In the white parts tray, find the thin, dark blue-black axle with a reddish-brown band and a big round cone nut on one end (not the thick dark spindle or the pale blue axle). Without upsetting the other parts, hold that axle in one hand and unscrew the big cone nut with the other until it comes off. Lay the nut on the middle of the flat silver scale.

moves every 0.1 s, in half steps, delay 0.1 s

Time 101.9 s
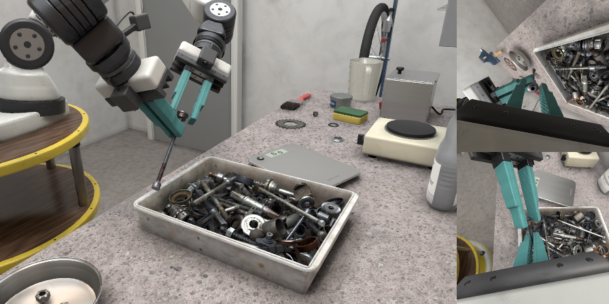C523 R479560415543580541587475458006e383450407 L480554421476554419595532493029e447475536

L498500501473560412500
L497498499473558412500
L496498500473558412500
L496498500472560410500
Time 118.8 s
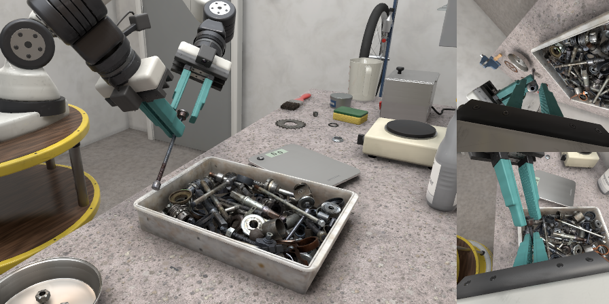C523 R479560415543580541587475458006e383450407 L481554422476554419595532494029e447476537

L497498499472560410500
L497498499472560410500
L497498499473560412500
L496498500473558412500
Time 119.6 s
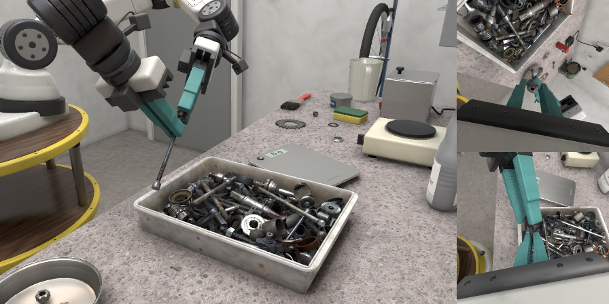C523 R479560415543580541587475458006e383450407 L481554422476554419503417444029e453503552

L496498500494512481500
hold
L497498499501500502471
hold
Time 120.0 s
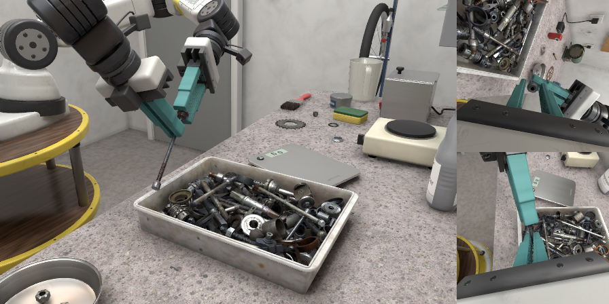C523 R479560415543580541587475458006e383450407 L480554422476554419484416448029e454504552

hold
hold
hold
hold
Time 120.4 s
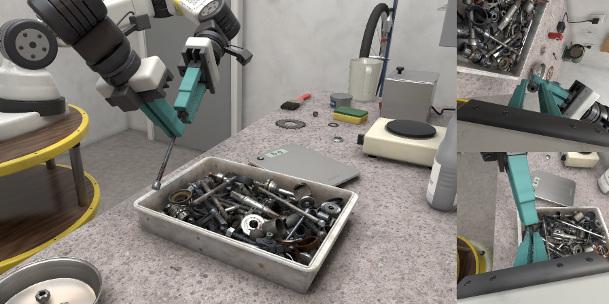C523 R479560415543580541587475458006e383450407 L480554421476554419485416448021e454505552

hold
hold
L496500500511474537500
L496500500523450573500
L496498500527442588500
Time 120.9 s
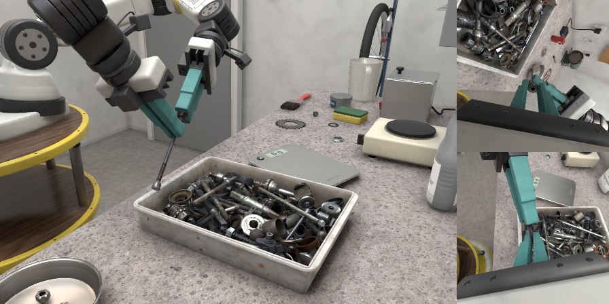C523 R479560415543580541587475458006e383450407 L480554422476554419508418443021e453503552

L497498499528440590500
L497498499529440588500
L496498501529442588500
L496498500530442589500
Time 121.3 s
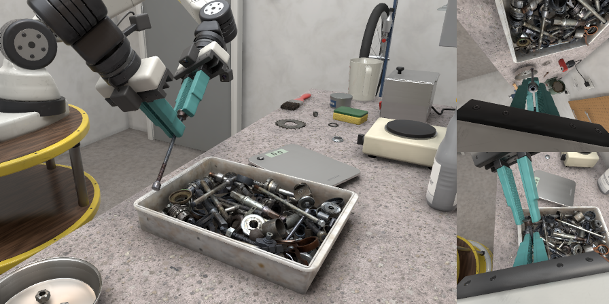C523 R479560415543580542587475458006e383450407 L481554422477554419577459451021e451490547

L497498499528442590500
L497498499527442588500
L498498501529440588500
L496498500529440588500
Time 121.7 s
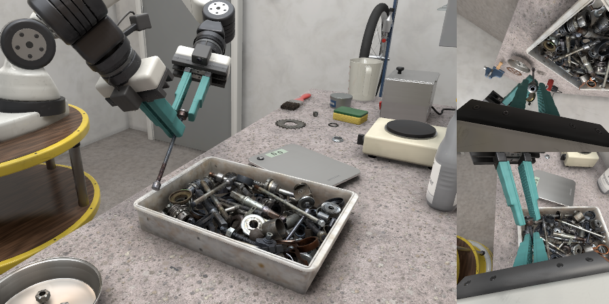C523 R479560415543580541587475458006e383450407 L481554422476554419593536497021e447476538

L496498500527442588500
L497500499527442588500
L497498499527440588500
L498498501527440588500
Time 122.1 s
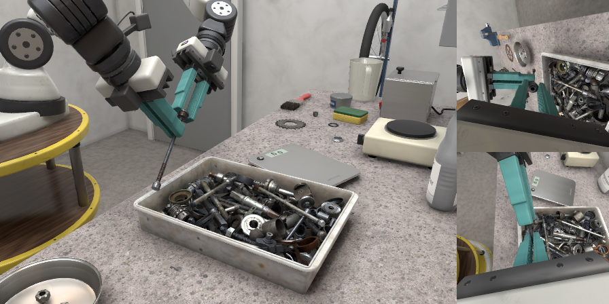C523 R479560415543580541587475458006e383450407 L480554422476554419551578537021e445470531

L498498501527440588500
L497500499527440588500
L497500499527440588500
L498498501527440588500
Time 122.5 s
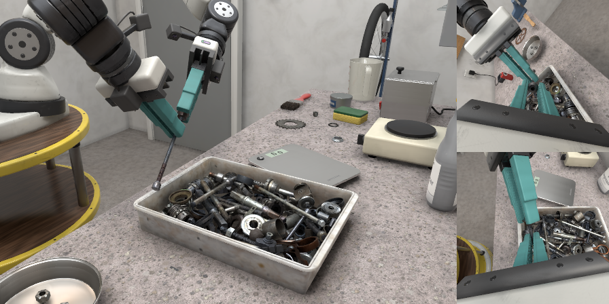C523 R479560415543580541587475458006e383450407 L480554422476554419463572559021e442462521

L498498501528440590500
L498500501528440590500
L498500501527440588500
L498500501529442588500
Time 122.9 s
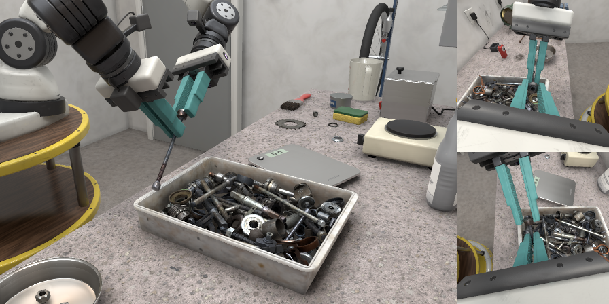C523 R479560415543580541587475458006e383450407 L481554422476553419412524541021e441460515

L496498500530442589500
L497498499528440590500e500496478
L498498501527440588500
L496500501527440588500
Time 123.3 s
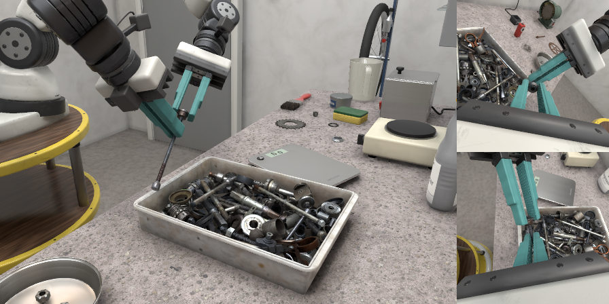C523 R479560415543580541587475458006e383450407 L481554422477554419414449491021e439457509

L496500501528440590500
L496498500528440590500
L497498499527442588500
L497498499527440588500
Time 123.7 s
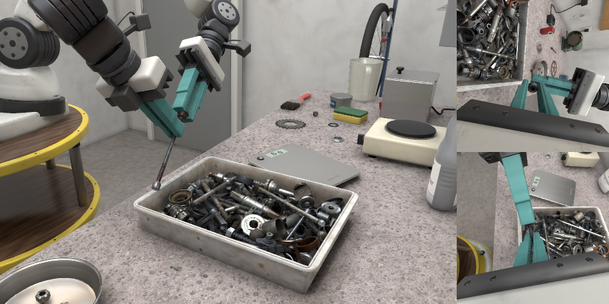C523 R479560415543580541587475458006e383450407 L480554422476554419476416451021e438456504

L498500501525444583510
L496498501517466552508
L498498501506488519500
hold
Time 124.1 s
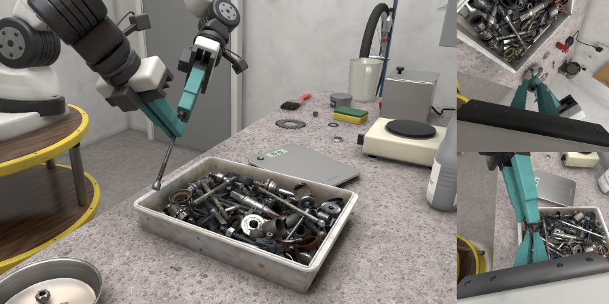C523 R479560415543580542587475458006e383450407 L481553422476554419524423441022e438455501

hold
L496500500
hold
hold
hold
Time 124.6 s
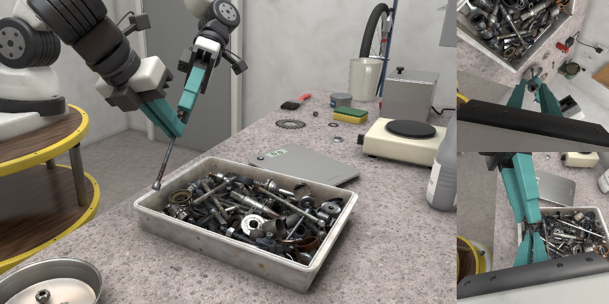C523 R479560415543580541587475458006e383450407 L480554422476554419524423441029e438455501

L498498501489524463500
L498498501478550425500
L498498501473560412500
L497498499472560410500e510510524
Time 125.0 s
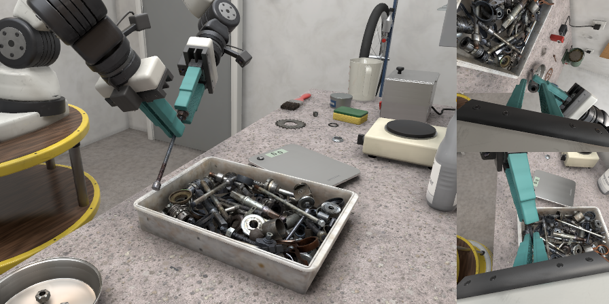C523 R479560415543580541587475458006e383450407 L480554422476554419472417452029e438456504

L497498499472560410500e510510526
L498498501472560410500
L498498501472560410500
L498498501473560412500
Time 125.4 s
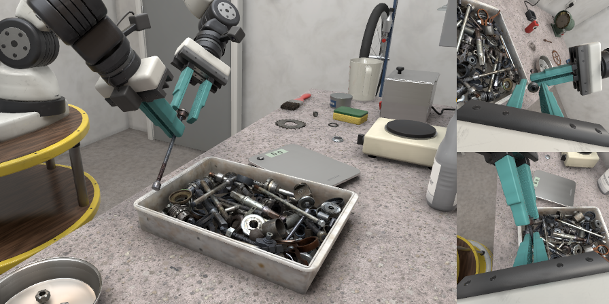C523 R479560415543580541587475458006e383450407 L481554422476554419412453494029e439457509

L496498500473560412500
L497498499472560410500
L497498499472560410500
L498500501472560410500
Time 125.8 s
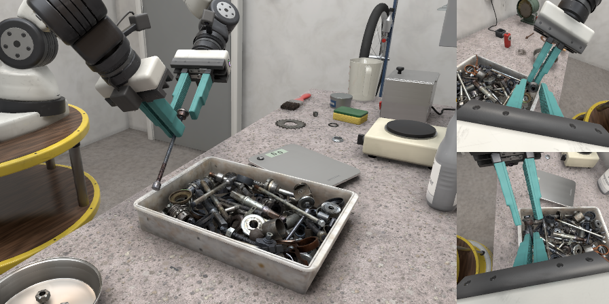C523 R479560415543580541587475458006e383450407 L481554422476554419410520540029e440459514

L496500501473560412500e513520532
L496498501473560412500e513520533
L497498499472560410500e513520532
L497498499472560410500e513522532
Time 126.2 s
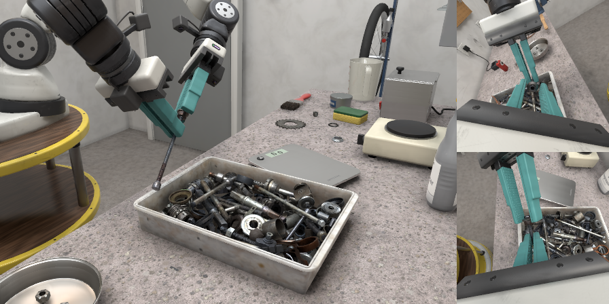C523 R479560415543580541587475458006e383450407 L481554422476554419458570559029e442462519

L497498499475560411500e513524532
L498498501475560411500
L496498501472560410500
L498498501472560410500
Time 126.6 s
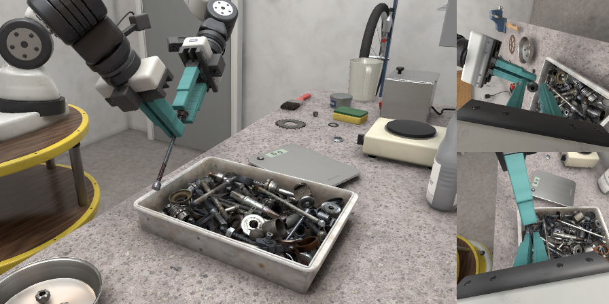C523 R479560415543580541587475458006e383450407 L481554422477554419547579540029e444468529

L497498499473560412500
L497498499473560412500
L496500500473560412500
L498500501473560412500
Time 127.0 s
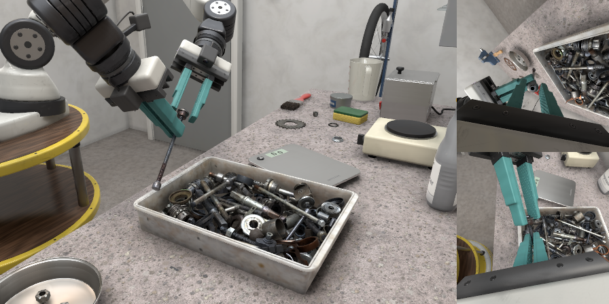C523 R479560415543580541587475458006e383450407 L481554422476554419595532494029e447476537

L497498499472560410500
L497498499472560410500
L496498500473560412500
L498498501473560412500
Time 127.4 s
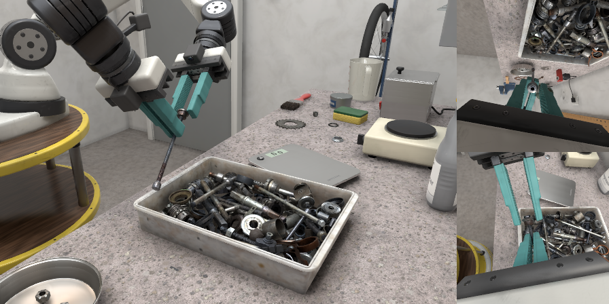C523 R479560415543580541587475458006e383450407 L480554422476554419580464452029e450487545

L497498499473558412500
L497498499473558412500
L496498500473560412500
L496500500475556417500
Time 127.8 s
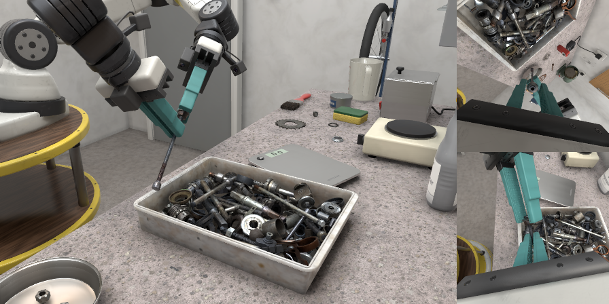C523 R479560415543580541587475458006e383450407 L481554422476554420512419442029e453499551

L497498499483534448500
L497498499494512481500
hold
L496498500500500500471
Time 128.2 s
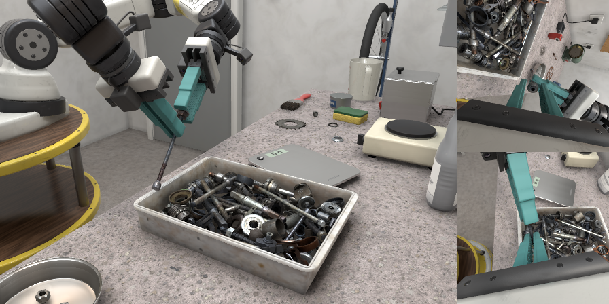C523 R479560415543580541587475458006e383450407 L481554422476554419484416448029e453504553

hold
hold
hold
hold
hold
